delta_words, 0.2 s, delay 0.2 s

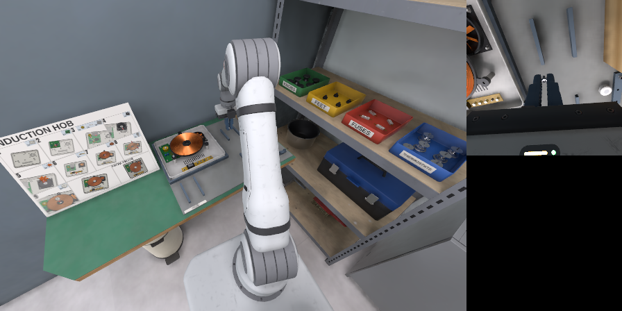R -20 552 676, 1 100 -2, 92 -1 39, 8. Base. Camera 648, 0 75 66, 100 0 0

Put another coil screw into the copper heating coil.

R left 102 away 5 ccw 4 close 8 B500500500
